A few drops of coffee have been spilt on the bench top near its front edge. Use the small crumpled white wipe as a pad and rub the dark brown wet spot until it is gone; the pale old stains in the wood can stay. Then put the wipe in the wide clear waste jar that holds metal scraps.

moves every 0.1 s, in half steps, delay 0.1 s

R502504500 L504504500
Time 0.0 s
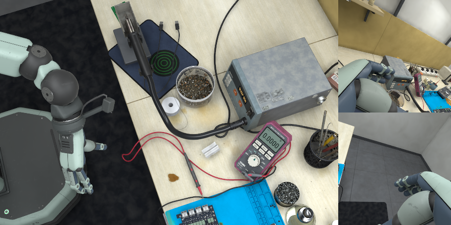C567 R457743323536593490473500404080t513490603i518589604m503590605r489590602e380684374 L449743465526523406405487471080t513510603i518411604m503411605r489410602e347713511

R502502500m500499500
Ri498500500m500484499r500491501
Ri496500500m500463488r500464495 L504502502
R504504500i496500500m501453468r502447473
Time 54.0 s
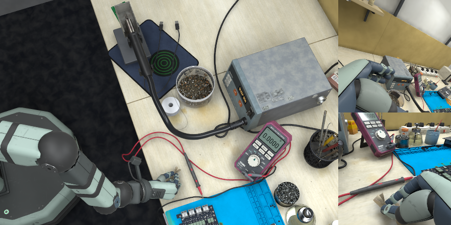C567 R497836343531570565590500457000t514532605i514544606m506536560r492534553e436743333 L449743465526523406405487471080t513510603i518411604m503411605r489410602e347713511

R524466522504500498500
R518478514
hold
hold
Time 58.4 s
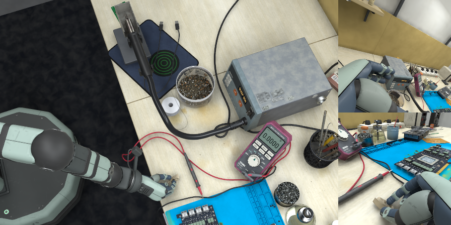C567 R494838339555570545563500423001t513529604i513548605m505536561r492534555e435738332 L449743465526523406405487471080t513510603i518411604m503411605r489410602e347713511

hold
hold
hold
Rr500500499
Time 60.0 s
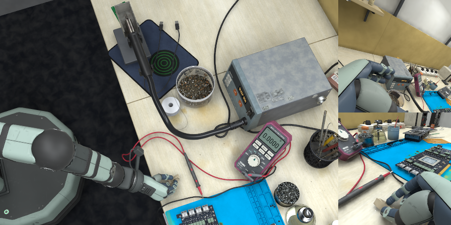C567 R495838340555571545564500423000t513529604i513548605m505536561r492534554e435738333 L449743465526523406405487471080t513510603i518411604m503411605r489410602e347713511

R494504498
R496504494
R500504492
R504504494
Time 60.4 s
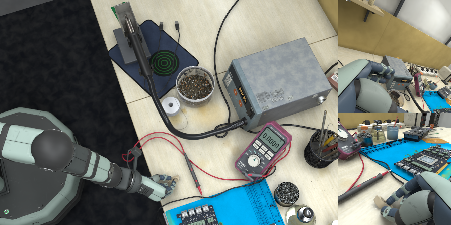C567 R494838339555571545564500423000t513529604i513548605m505536561r492534554e435738332 L449743465526523406405487471080t513510603i518411604m503411605r489410602e347713511

R506504496
R506504500
R506504504
R502504506
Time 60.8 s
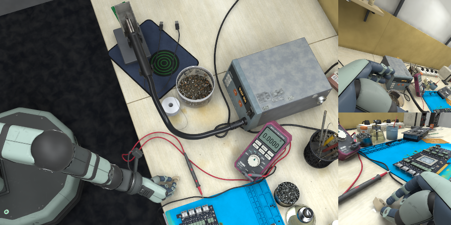C567 R494838338555571545564500423001t513529604i513548605m505536561r492534554e435738332 L449743465526523406405487471080t513510603i518411604m503411605r489410602e347713511

R500504508
R494504508t500499500
R492504508
R490504502
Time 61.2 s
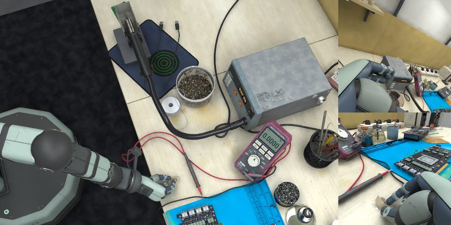C567 R493838339555571545564500423000t513529604i513548605m505536561r492534554e435738332 L449743465526523406405487471080t513510603i518411604m503411605r489410602e347713511

R492504498
R494504494
R496502494
R500502494
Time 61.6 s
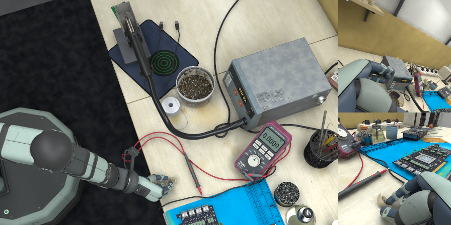C567 R491838339555571545564500423001t513529604i513548605m505536561r492534554e435737332 L449743465526523406405487471080t513510603i518411604m503411605r489410602e347713511

R502504494
R504504498
R504504502
R504504506
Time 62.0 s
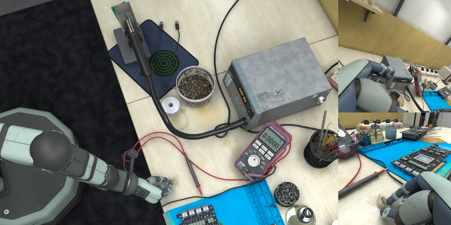C567 R491838338555571545564500423001t513528604i513548605m505536561r492534554e434737332 L449743465526523406405487471080t513510603i518411604m503411605r489410602e347713511

R500504508
R496504508
R494502504
R492504500
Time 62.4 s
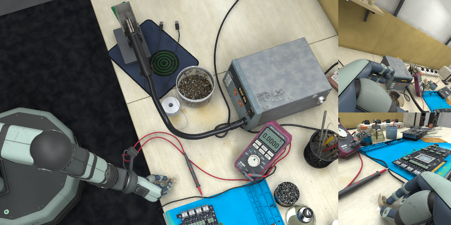C567 R491838339555570545564500423001t513529604i513548605m505536561r492534554e434737332 L449743465526523406405487471080t513510603i518411604m503411605r489410602e347713511

R492504496
R496504494
R500502494
R504502496
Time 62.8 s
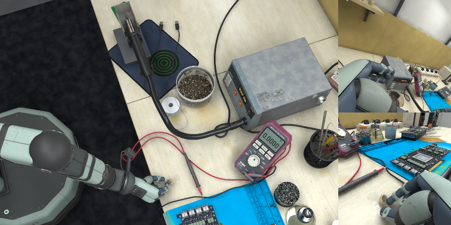C567 R489838338555571545564500423001t513529604i513548605m505536561r492534554e434737331 L449743465526523406405487471080t513510603i518411604m503411605r489410602e347713511

R506504498
R508504500
R508504504
R506504506
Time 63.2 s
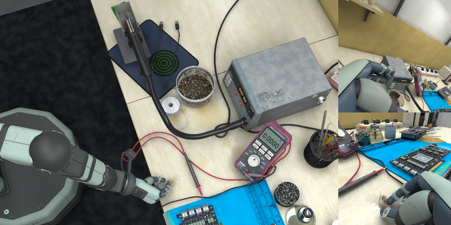C567 R490838338555571545564500423001t513529604i513548605m505536561r492534554e434737331 L449743465526523406405487471080t513510603i518411604m503411605r489410602e347713511

R502504510
R500504510
R498504506
R496504502
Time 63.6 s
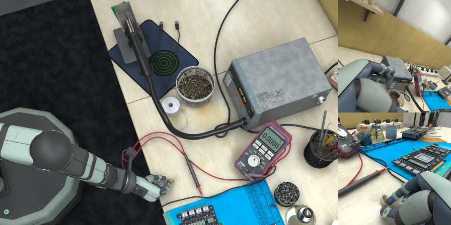C567 R490838339555570545564500423001t513529604i513548605m505536561r492534554e434737332 L449743465526523406405487471080t513510603i518411604m503411605r489410602e347713511

R496502498
R498502494
R500504494
R502504498
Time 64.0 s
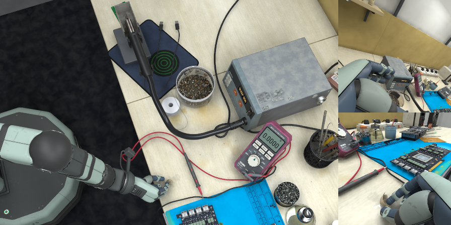C567 R489838338555571545564500423001t513529604i513548605m505536561r492534554e434737331 L449743465526523406405487471080t513510603i518411604m503411605r489410602e347713511

hold
hold
R502500500
R504494502
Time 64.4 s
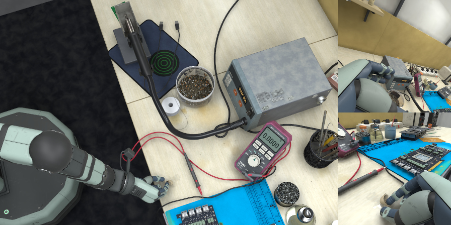C567 R489838338555571545564500423001t513528604i513548605m505536561r492534554e434737331 L449743465526523406405487471080t513510603i518411604m503411605r489410602e347713511

R506488508
R510482512502500498500
R516478520504500496500
R522476526
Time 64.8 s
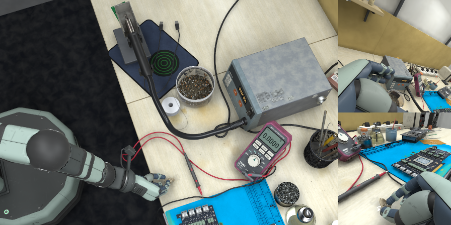C567 R490834339555570546564500423001t513528604i513548605m505536561r492534554e434734331 L449743465526523406405487471080t513510603i518411604m503411605r489410602e347713511

R524480528502500498500
R524484526
R516494516
R506500508
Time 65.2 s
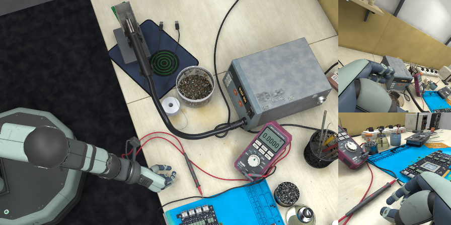C567 R495829345557568547564500423001t513528604i513548605m505536561r492534554e433732332 L449743465526523406405487471080t513510603i518411604m503411605r489410602e347713511

hold
hold
R502506498500486500500
R504506494500470500500t500497501i500504501r500500501
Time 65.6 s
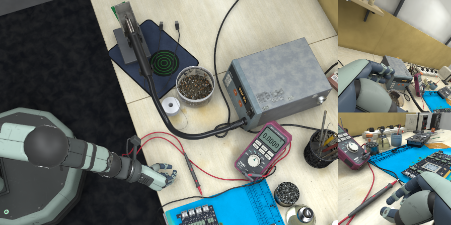C567 R495829345556568547564500423001t513528604i513548605m505536561r492534554e433732332 L449743465526523406405487471080t513510603i518411604m503411605r489410602e347713511

R504504492500462500500t499492501i499510501m500500501
R504504494500462500500t500489500i499514500r500500502
R504504496500462500500t500490500
R504504496500462500500
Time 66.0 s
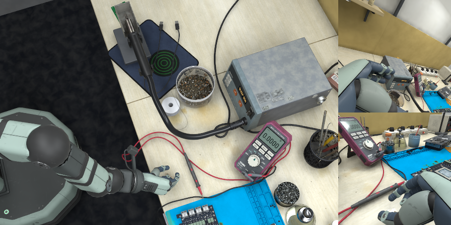C567 R495830344542568560582500443014t513520604i513559605m505536562r492534555e434733333 L449743465526523406405487471080t513510603i518411604m503411605r489410602e347713511

R504504496500462500500
R504506496500462500500e502528486
R504506496500462500500
R504506498500464500500
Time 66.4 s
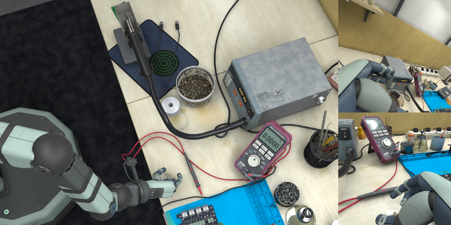C567 R494830343524569569595500467021t513516604i512562605m505536562r492534556e434739330 L449743465526523406405487471080t513510603i518411604m503411605r489410602e347713511

R504506496500464500500
R504508496498464500500
R504508496498464500500
R504508498500464500500
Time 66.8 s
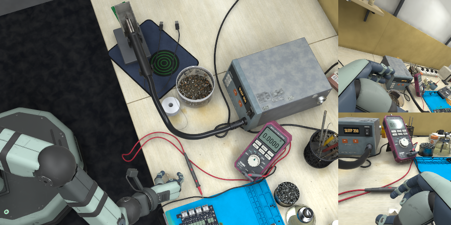C567 R494831342503570572600500497021t513516604i512562605m505536562r492534556e434750325 L449743465526523406405487471080t513510603i518411604m503411605r489410602e347713511

R504510498500462500500
R504512498498464500500
R506510502500472500500
R506506502500480500500
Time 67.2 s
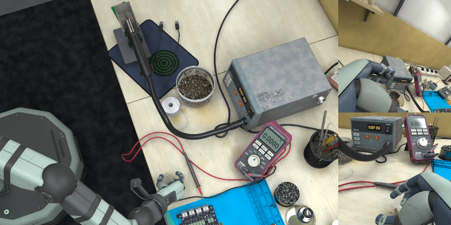C567 R493832342486570570598500520021t513516604i512562605m505536562r492534556e432761321 L449743464526523406405487471080t513510603i518411604m503411605r489410602e347713511

R506508500498486500500e480542478
R506510504498488498500e484530484
R506506500500488500500e482532486
R506500494500490500500
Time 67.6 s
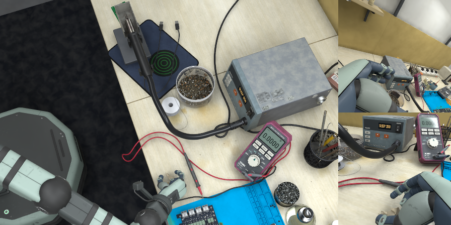C567 R493833342478571567595500531021t513516604i512562605m505536562r492534556e426775316 L449743465526523406405487471080t513510603i518411604m503411605r489410602e347713511

R508500492
R508502498
hold
hold
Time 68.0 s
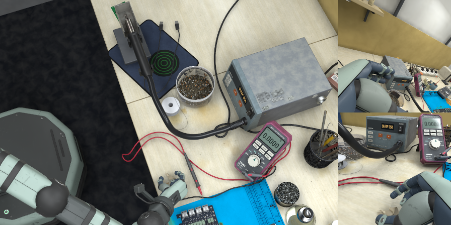C567 R493833341477571567594500533021t513516604i512562605m505536562r492534556e425776315 L449743464526523406405487471080t513510603i518411604m503411605r489410602e347713511

hold
hold
R508504500
hold
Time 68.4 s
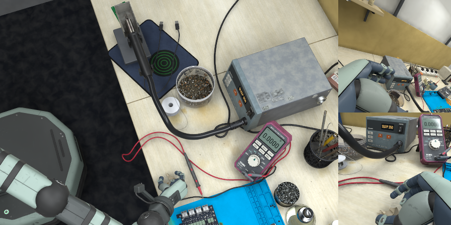C567 R493833341477571567594500533021t513516604i512562605m505536562r492534556e425776315 L449743464526523406405487471080t513510603i518411604m503411605r489410602e347713511

hold
R504506498
R502516504
R500524508
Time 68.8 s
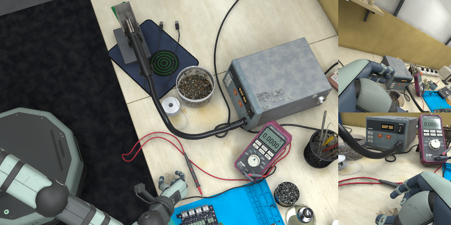C567 R494833341477571567594500533021t513516604i512562605m505536562r492534556e425776315 L449743464526523406405487471080t513510603i518411604m503411605r489410602e347713511

R500526510
R500522506
R502518504
R504514500
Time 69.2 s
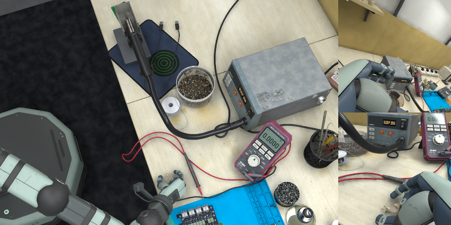C567 R492837343477571567594500533021t513516604i512562605m505536562r492534556e425777316 L449743464526523406405487471080t513510603i518411604m503411605r489410602e347713511

hold
hold
R506508500
hold
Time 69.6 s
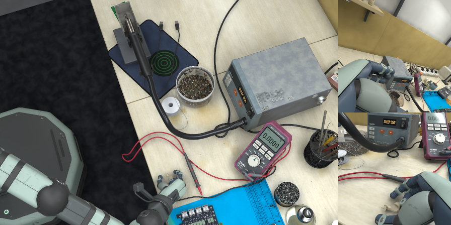C567 R492837343477571567594500533021t513516604i513562605m505536562r492534556e425778316 L449743465526523406405487471080t513510603i518411604m503411605r489410602e347713511

Rt499501500
Rt499502500i500499500
R506506500t499506500i500496500
R506504500t499509500i500492500
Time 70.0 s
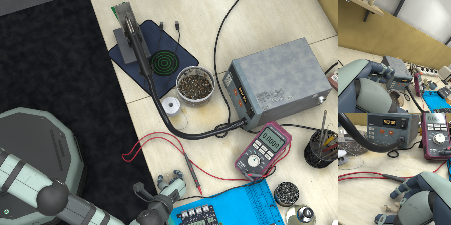C567 R492837343477571567594500533020t513516604i513562605m505536562r492534556e425778316 L449743464526523406405487471080t513510603i518411604m503411605r489410602e347713511

Rt499511500i500489500
Rt499505500i500495500
R504504498t499501500i500499500r500500499
Rt499501500i500499500m500500499
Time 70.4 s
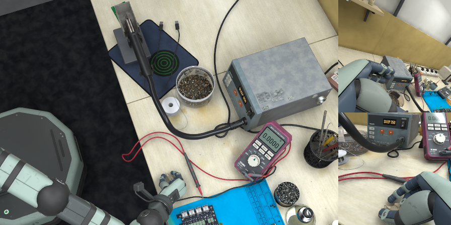C567 R492837343477571567594500533007t513525605i513553605m505536562r492534556e425778316 L449743464526523406405487471080t513510603i518411604m503411605r489410602e347713511

hold
Rr500500499
Rt500502500i500499500
Ri500499500
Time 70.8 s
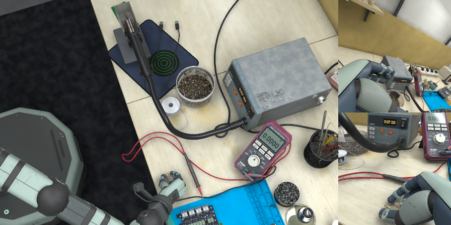C567 R492837343477571567594500533006t513526605i513552605m505536561r492534554e425778316 L449743464526523406405487471080t513510603i518411604m503411605r489410602e347713511

Rt500502500i500499500
Ri500498500
Rt500501500i500499500m500500501r500500501
Rt500502500i500498500
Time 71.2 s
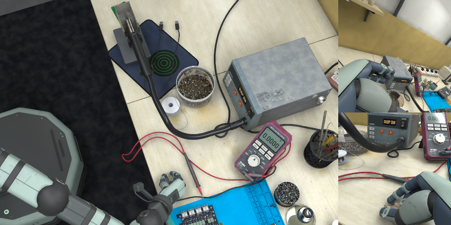C567 R492837343477571567594500533003t513528605i513551605m505536561r492534554e425778316 L449743464526523406405487471080t513510603i518411604m503411605r489410602e347713511

R504504498i500499500
Ri500498499
R504504498t499502499
R504504498t500501500
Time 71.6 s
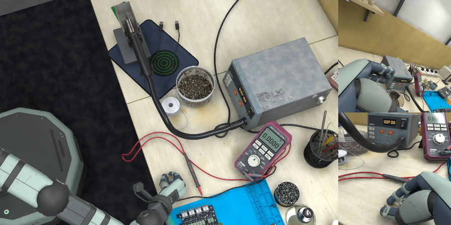C567 R492837343477571567594500533000t513529605i513549605m506536562r492534555e425778316 L449743464526523406405487471080t513510603i518411604m503411605r489410602e347713511

Rt500501499
Rt500501500m500500499r500500499
hold
hold
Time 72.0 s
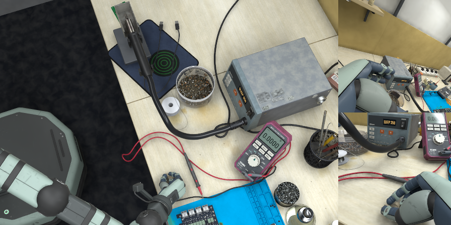C567 R492837343477571567594500533000t513531604i513548604m506536562r492534555e425777316 L449743464526523406405487471080t513510603i518411604m503411605r489410602e347713511

hold
R506506496
R502506496
R498504498
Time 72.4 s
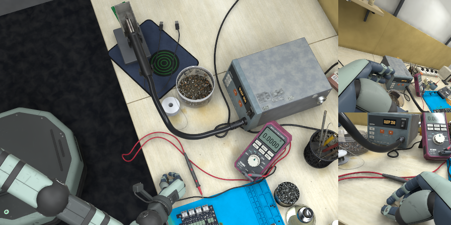C567 R492837342477571567594500533000t513531604i513548604m506536561r492534554e425778316 L449743464526523406405487471080t513510603i518411604m503411605r489410602e347713511

R496502498
R494504494
R496504490e502480488
R498506488e498486488
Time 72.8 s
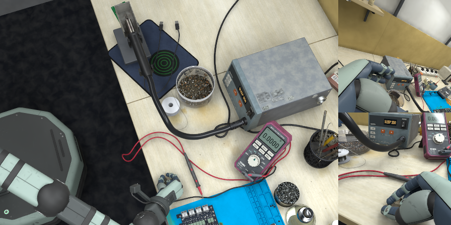C567 R490837342477571567594500533000t513531604i513548604m506536561r492534554e425776316 L449743464526523406405487471080t513510603i518411604m503411605r489410602e347713511

R504504488e496496490
R506506490
R508506496
R508504498
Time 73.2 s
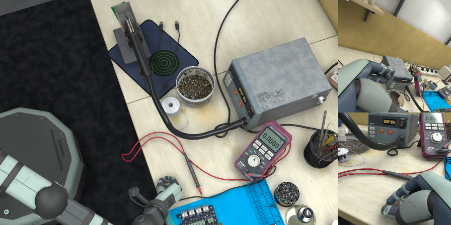C567 R490837340477571567594500533000t513531604i513548604m506536561r492534554e425775314 L449743464526523406405487471080t513510603i518411604m503411605r489410602e347714511

R506504500
R504504502
R500504504
R498506502
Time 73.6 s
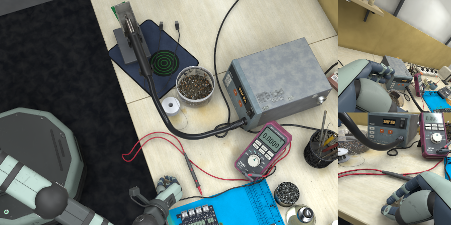C567 R490837340477571567594500533000t513531604i513548604m506536561r492534554e425775314 L449743464526523406405487471080t513510603i518411604m503411605r489410602e347713511

R498504496
R498504494e500482490
R502504492e498488490
R506504492e494502492
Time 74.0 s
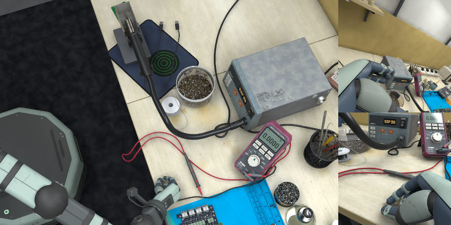C567 R488837339477571567594500533000t513531604i513548604m506536561r492534554e425773314 L449743464526523406405487471080t513510603i518411604m503411605r489410602e347713511

R508506494e494512494
R510506496e494510496
R512506500e498504498
R512504504e500500498
